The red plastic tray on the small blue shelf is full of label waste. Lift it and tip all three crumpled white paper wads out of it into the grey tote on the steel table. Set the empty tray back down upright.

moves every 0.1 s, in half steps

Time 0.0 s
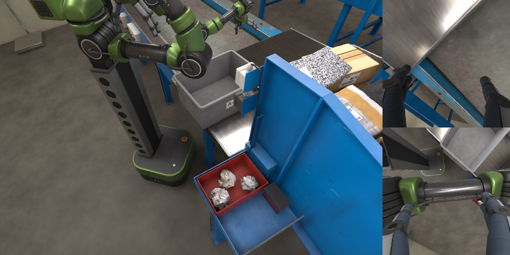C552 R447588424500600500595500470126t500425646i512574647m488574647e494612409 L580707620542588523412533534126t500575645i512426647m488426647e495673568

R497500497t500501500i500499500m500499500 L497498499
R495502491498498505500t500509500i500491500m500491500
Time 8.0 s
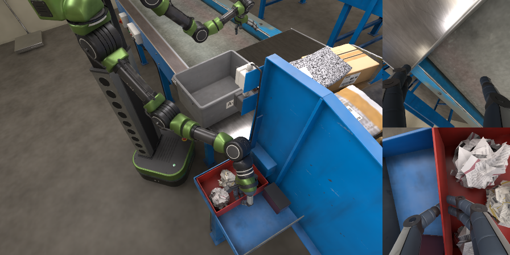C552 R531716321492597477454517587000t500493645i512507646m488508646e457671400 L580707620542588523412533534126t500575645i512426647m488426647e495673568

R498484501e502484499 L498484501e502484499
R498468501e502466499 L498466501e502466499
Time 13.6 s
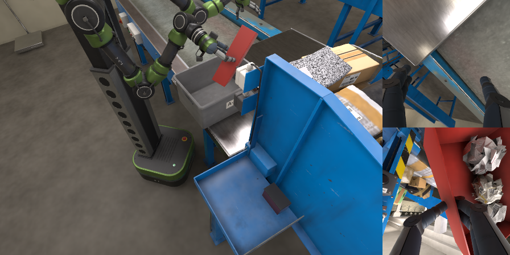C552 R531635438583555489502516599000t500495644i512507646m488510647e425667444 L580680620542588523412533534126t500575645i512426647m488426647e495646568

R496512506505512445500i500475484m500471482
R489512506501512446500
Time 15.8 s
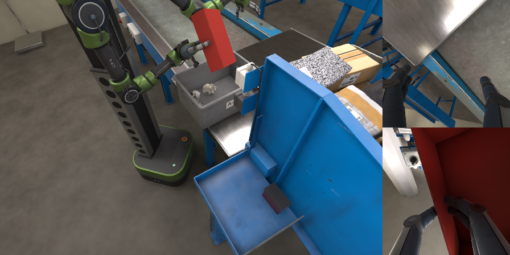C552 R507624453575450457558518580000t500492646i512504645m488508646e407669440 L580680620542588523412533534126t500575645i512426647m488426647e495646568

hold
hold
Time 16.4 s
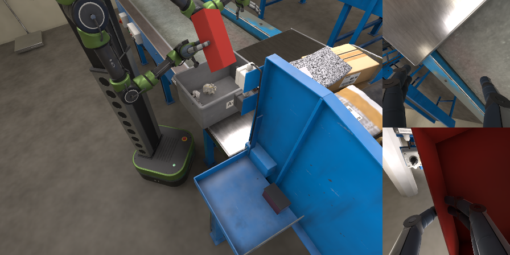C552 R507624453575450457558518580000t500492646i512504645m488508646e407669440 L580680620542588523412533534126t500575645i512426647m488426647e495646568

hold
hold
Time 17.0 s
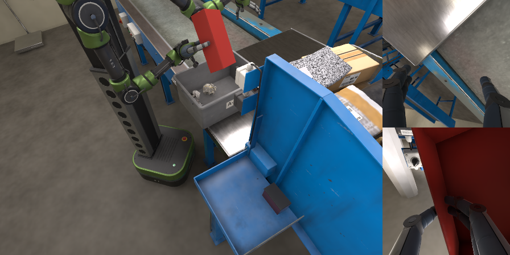C552 R507624452576453455558519579000t500492646i512504645m488508646e407669440 L580680620542588523412533534126t500575645i512426647m488426647e495646568

R487486466511514541500
R486486463512514544500
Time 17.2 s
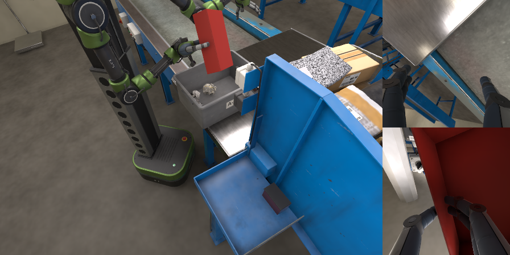C552 R506623450579462451559523577000t500492646i512504645m488508646e406669439 L580680620542588523412533534126t500575645i512426647m488426647e495646568

R485484459513514546500
R482486458514514548500
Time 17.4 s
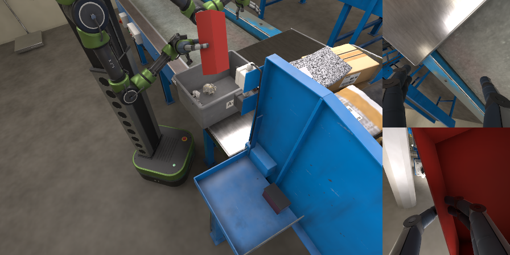C552 R505623447581474447559528576000t500492646i512504645m488508646e406669439 L580680620542588523412533534126t500575645i512426647m488426647e495646568

R482486458512514549500t500525485i500482490
R481486456512514549500
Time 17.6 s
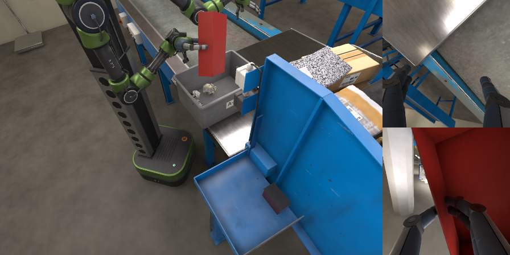C552 R504622444581487443558533575000t500492646i512504645m488508646e407669439 L580680620542588523412533534126t500575645i512426647m488426647e495646568

R479486455512514549500
R476488453513514551500
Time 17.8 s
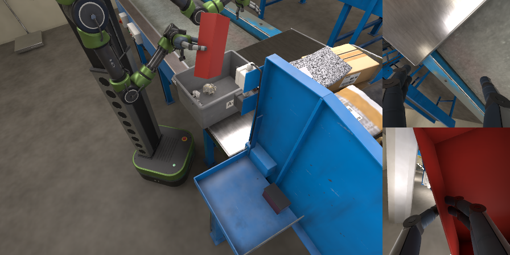C552 R503621440580500440556538574000t500492645i512504645m488508646e408669440 L580680620542588523412533534126t500575645i512426647m488426647e495646568

R476488453513514551500
R474490454513514551500
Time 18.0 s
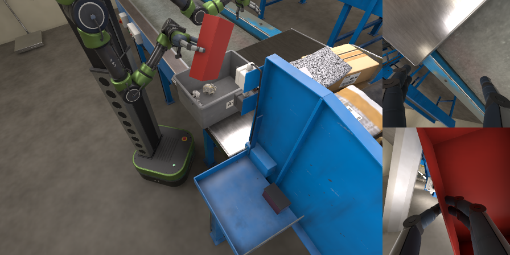C552 R501621437577513437553543573000t500493645i512505645m488508646e410669442 L580680620542588523412533534126t500575645i512426647m488426647e495646568

R474490452512512549500
R472492453512512549500
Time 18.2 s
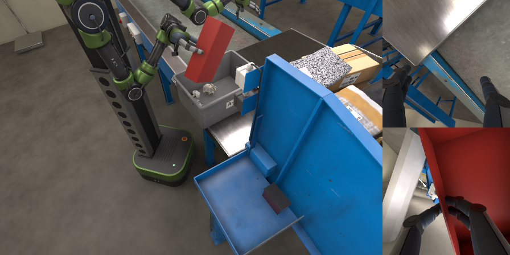C552 R499621433572525435549547573000t500493645i512505645m488508646e412669443 L580680620542588523412533534126t500575645i512426647m488426647e495646568

R471494451512512549500
R469498452513512551500
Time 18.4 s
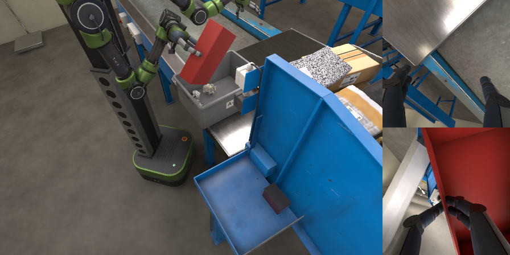C552 R497621430566536434545551573000t500493645i512505645m488508646e416669445 L580680620542588523412533534126t500575645i512426647m488426647e495646568

R468504450513512551500
R465510451513510551500
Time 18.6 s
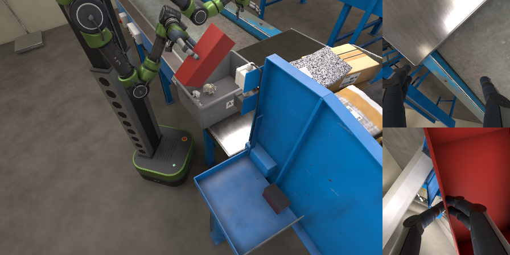C552 R495621426558547434540554574000t500493645i512505646m488508646e419668446 L580680620542588523412533534126t500575645i512426647m488426647e495646568

R462518450513510551500
R460526449513508551500
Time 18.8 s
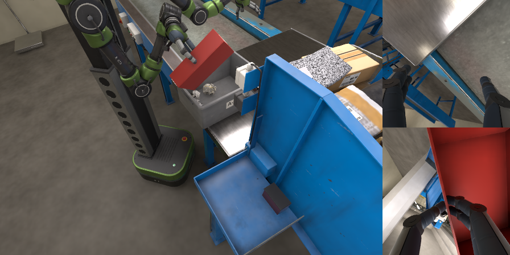C552 R492623422549557434535557575000t500493645i512506646m488508646e422667447 L580680620542588523412533534126t500575645i512426647m488426647e495646568

R457532448513508551500
R457540443513508551500t500523487i500479488m500472482
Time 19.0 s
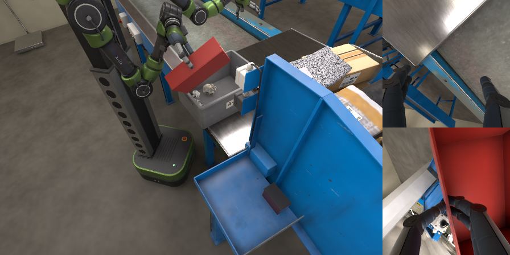C552 R489625418540565435528558576000t500493644i512506646m488508646e423667446 L580680620542588523412533534126t500575645i512426647m488426647e495646568

R458542439513508551500
R459546426515506550500
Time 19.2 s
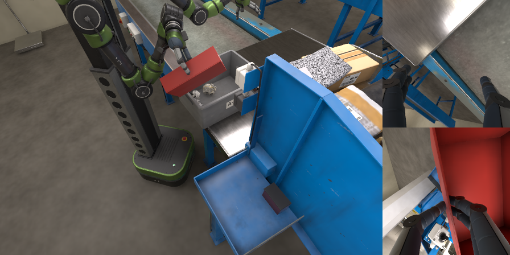C552 R486629414529572437522559578000t500493644i512506646m488508646e424667445 L580680620542588523412533534126t500575645i512426647m488426647e495646568

R464546411516502549500
R471544389518498549500
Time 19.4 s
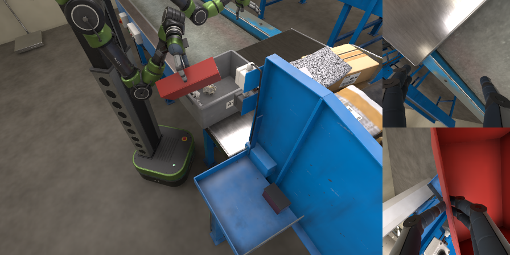C552 R483633408518578440515558580000t500494644i512506646m488508646e424667443 L580680620542588523412533534126t500575645i512426647m488426647e495646568

R481540370521494545500
R496538358521490539500
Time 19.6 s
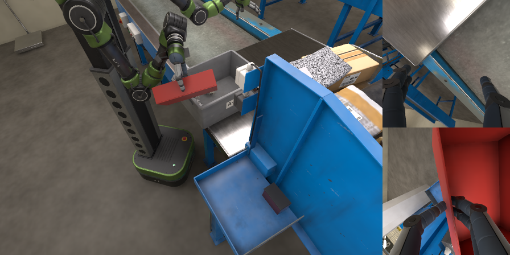C552 R481636399508583445507555583000t500494644i512507646m488508646e424667440 L580680620542588523412533534126t500575645i512426647m488426647e495646568

R513536352521486533500
R531536354520484525500
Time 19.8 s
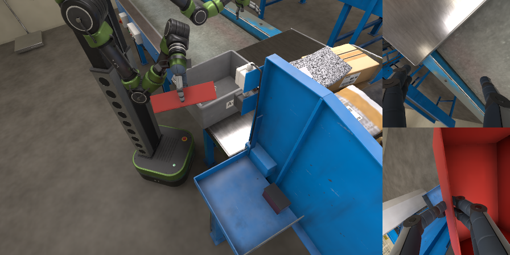C552 R481639388501587450499550587000t500494644i512507646m488508646e426667436 L580680620542588523412533534126t500575645i512426647m488426647e495646568

R544536355518482521500
R556536359518480515500t500522488i500477487
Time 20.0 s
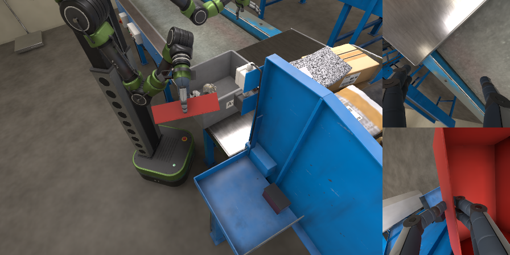C552 R483642377497589455492545589000t500494644i512507646m488508646e429666432 L580680620542588523412533534126t500575645i512426647m488426647e495646568

R563536361519480512500
R568538363518480508500
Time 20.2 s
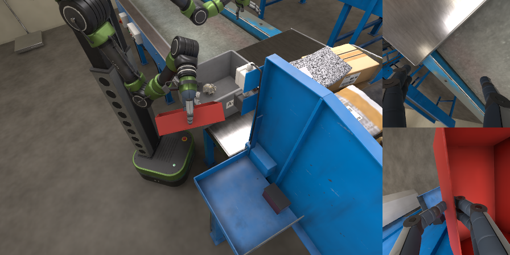C552 R488645367496591460486540591000t500494644i512507646m488508646e433664427 L580680620542588523412533534126t500575645i512426647m488426647e495646568

R571540364520480507500
R574542368519480506500
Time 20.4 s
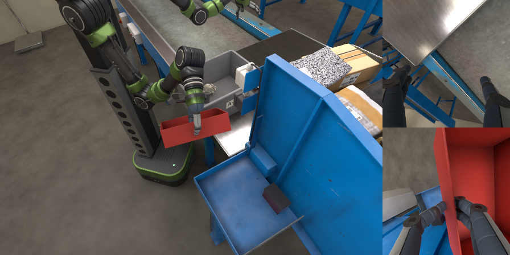C552 R493649357495593464480534592000t500494644i512507646m488508646e437662421 L580680620542588523412533534126t500575645i512426647m488426647e495646568

R575542369518480504500
R581544374518480504500
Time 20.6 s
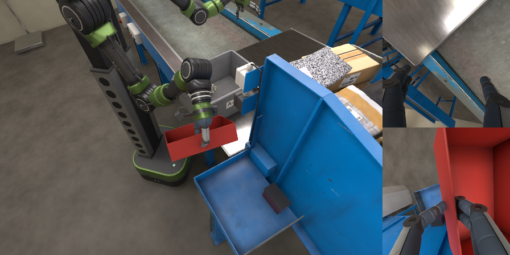C552 R499652346495595469475529592000t500494644i512507646m488508646e440659415 L580680620542588523412533534126t500575645i512426647m488426647e495646568

R588548382518478504500
R602554402515478505500
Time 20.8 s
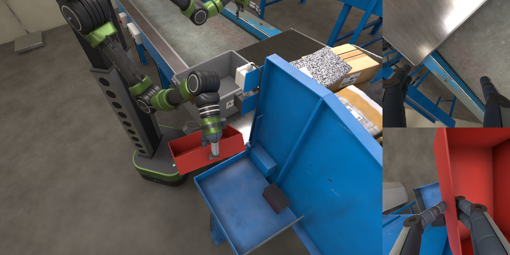C552 R505656337495596473470524592000t500494644i512507646m488508646e444656409 L580680620542588523412533534126t500575645i512426647m488426647e495646568

R612560424510478505500
R615566455507480506500
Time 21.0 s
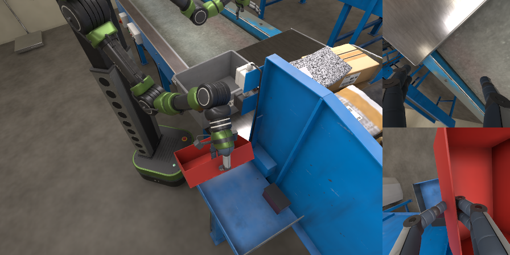C552 R513661330495597477464520591000t500494644i512507646m488508646e449651404 L580680620542588523412533534126t500575645i512426647m488426647e495646568

R609572478502482506500 L498498501
R590582496500484506500
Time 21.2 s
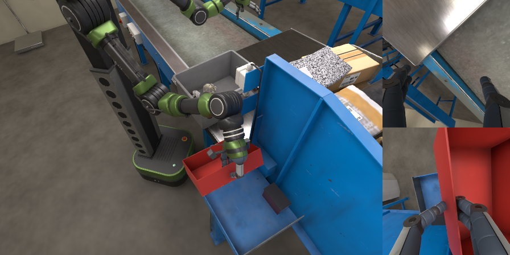C552 R521666327494597478459518590000t500494644i512508647m488507646e453648402 L580680620542588523412533534126t500575645i512426647m488426647e495646568

R565592501
R539600502
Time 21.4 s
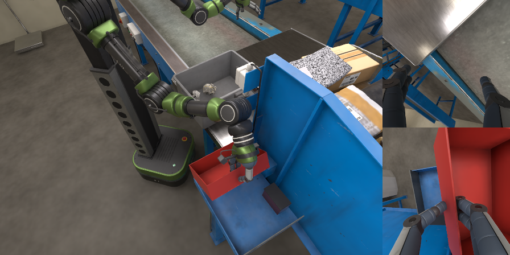C552 R527673326493597478456517588000t500494644i512508647m488507646e455646402 L580680620542588523412533534126t500575645i512426647m488426647e495646568

R521602499498496501500t500521489i500476486
R509602496
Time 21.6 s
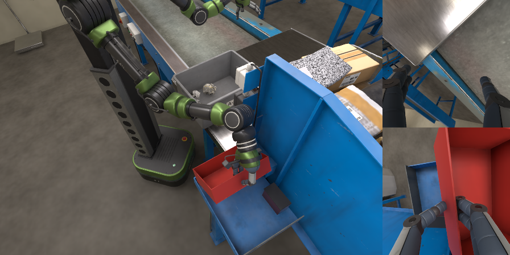C552 R530681326493597477455517588000t500494644i512508647m488507646e455646402 L580680620542588523412533534126t500575645i512426647m488426647e495646568

R506600493
R505596492
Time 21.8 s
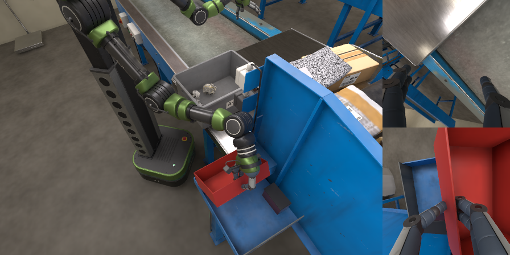C552 R530689325492597476454518587000t500494644i512507646m488507646e455647403 L580680620542588523412533534126t500575645i512426647m488426647e495646568

R505594490
R506590487
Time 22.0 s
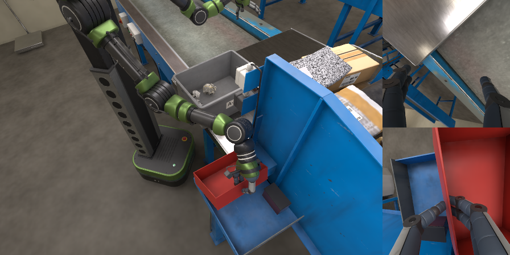C552 R531696325492597476454518587000t500493645i512506646m488507646e456646402 L580680620542588523412533534126t500575645i512426647m488426647e495646568

R505586485501500497500
R505578485
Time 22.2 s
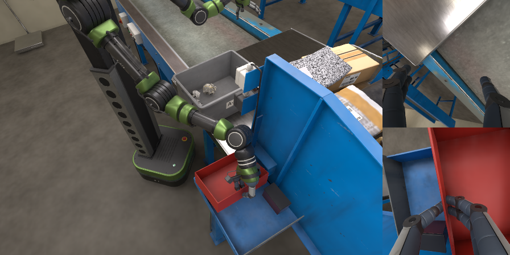C552 R532703323492597476454517587000t500493645i512506645m488507646e457645401 L580680620542588523412533534126t500575645i512426647m488426647e495646568

R504568488t500523487i500479488m500473483
R502558493
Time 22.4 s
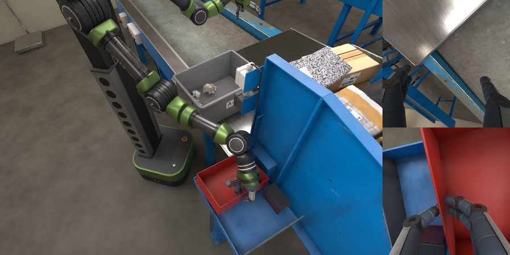C552 R532709322492597477454517587000t500492645i512505645m488507646e458643400 L580680620542588523412533534126t500575645i512426647m488426647e495646568

R499550498
R497534499t500525487m500478486
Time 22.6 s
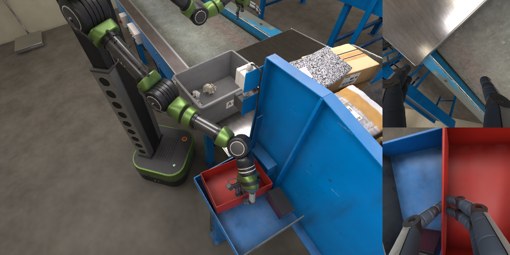C552 R533713322493597477455517587000t500491646i512506645m488504644e459641399 L580680620542588523412533534126t500575645i512426647m488426647e495646568

hold
Rt500526486m500479487
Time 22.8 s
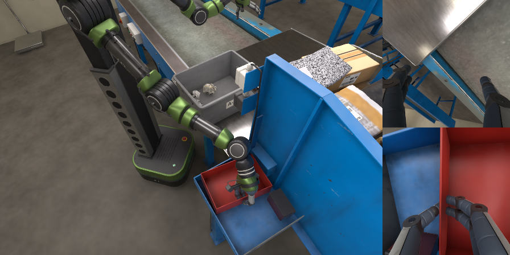C552 R532716322493597477455517587000t500491646i512506645m488504644e460640398 L580680620542588523412533534126t500575645i512426647m488426647e495646568

hold
hold
R496498501498500501500
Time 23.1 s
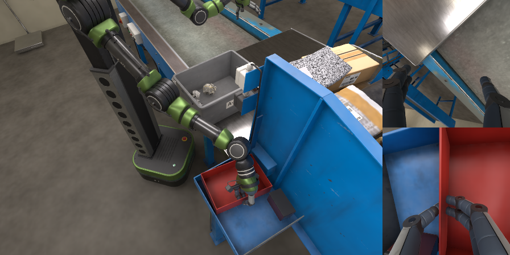C552 R532716322493597477454518587000t500491646i512506645m488504644e460640398 L580680620542588523412533534126t500575645i512426647m488426647e495646568

hold
hold
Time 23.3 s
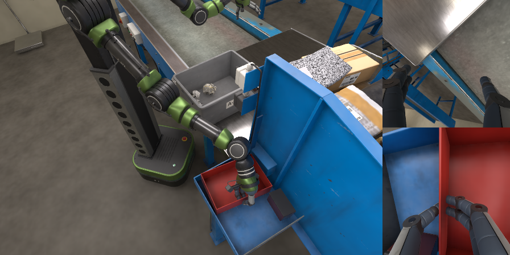C552 R532716322493597477454518587000t500491646i512506645m488504644e460640398 L580680620542588523412533534126t500575645i512426647m488426647e495646568

hold
Rt500521489i500483491m500484491
Rt500507497i500494498m500494498
Rt500499500i500501500m500501500
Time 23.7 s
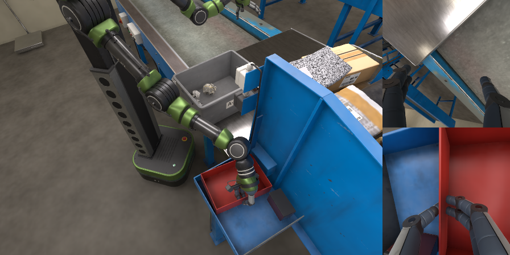C552 R532716322493597476454518587000t500490646i512507646m488504645e460640398 L580680620542588523412533534126t500575645i512426647m488426647e495646568

Rt500498500i500502500m500502500
Rt500497500i500503500m500503500
